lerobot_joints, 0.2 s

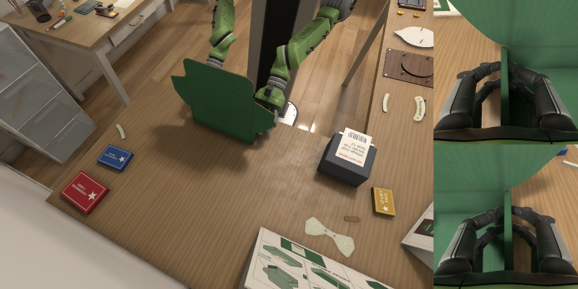R joints -23 -38 43 84 138 50 -65, 509 -109 836, 79 -3 -61, -4 -100 0, 6, tips 18 -7 145, 18 15 145, -18 15 145, -18 -7 141. L joints -15 -36 37 88 155 43 -84, 519 114 840, 81 -7 -58, -9 -100 -1, 3, tips 18 6 145, 18 -13 144, -18 -12 145, -18 7 143. Torso joints 742. Base. Camera 946 219 1463, -45 -27 -85, -44 90 -6
{"right_j1.pos": -22.7, "right_j2.pos": -38.0, "right_j3.pos": 42.9, "right_j4.pos": 83.9, "right_j5.pos": 137.7, "right_j6.pos": 50.4, "right_j7.pos": -65.1, "right_grip.pos": 5, "right_thumb_x.pos": 18.0, "right_thumb_y.pos": -7.4, "right_thumb_z.pos": 144.5, "right_index_x.pos": 18.4, "right_index_y.pos": 14.7, "right_index_z.pos": 144.9, "right_middle_x.pos": -18.4, "right_middle_y.pos": 14.6, "right_middle_z.pos": 144.7, "right_ring_x.pos": -18.4, "right_ring_y.pos": -7.1, "right_ring_z.pos": 141.3, "left_j1.pos": -15.4, "left_j2.pos": -35.8, "left_j3.pos": 37.1, "left_j4.pos": 88.4, "left_j5.pos": 154.7, "left_j6.pos": 42.9, "left_j7.pos": -83.9, "left_grip.pos": 3, "left_thumb_x.pos": 18.3, "left_thumb_y.pos": 6.3, "left_thumb_z.pos": 145.1, "left_index_x.pos": 18.4, "left_index_y.pos": -13.0, "left_index_z.pos": 143.8, "left_middle_x.pos": -18.4, "left_middle_y.pos": -12.0, "left_middle_z.pos": 144.8, "left_ring_x.pos": -18.4, "left_ring_y.pos": 7.3, "left_ring_z.pos": 142.7, "t1.pos": 741.8, "forward.pos": 0.0, "left.pos": 0.0, "turn_left.pos": 0.0}

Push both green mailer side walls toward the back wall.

{"right_j1.pos": -23.3, "right_j2.pos": -37.0, "right_j3.pos": 39.7, "right_j4.pos": 83.3, "right_j5.pos": 133.4, "right_j6.pos": 45.9, "right_j7.pos": -58.0, "right_grip.pos": 6, "right_thumb_x.pos": 18.0, "right_thumb_y.pos": -9.3, "right_thumb_z.pos": 144.5, "right_index_x.pos": 18.4, "right_index_y.pos": 15.6, "right_index_z.pos": 144.8, "right_middle_x.pos": -18.4, "right_middle_y.pos": 15.6, "right_middle_z.pos": 144.7, "right_ring_x.pos": -18.4, "right_ring_y.pos": -8.4, "right_ring_z.pos": 141.1, "left_j1.pos": -15.5, "left_j2.pos": -35.7, "left_j3.pos": 36.3, "left_j4.pos": 88.2, "left_j5.pos": 154.8, "left_j6.pos": 41.0, "left_j7.pos": -82.7, "left_grip.pos": 0, "left_thumb_x.pos": 18.3, "left_thumb_y.pos": -13.4, "left_thumb_z.pos": 133.3, "left_index_x.pos": 18.4, "left_index_y.pos": 12.2, "left_index_z.pos": 129.9, "left_middle_x.pos": -18.4, "left_middle_y.pos": 17.6, "left_middle_z.pos": 127.6, "left_ring_x.pos": -18.4, "left_ring_y.pos": -14.1, "left_ring_z.pos": 130.3, "t1.pos": 740.8, "forward.pos": 0.0, "left.pos": 0.0, "turn_left.pos": 0.0}
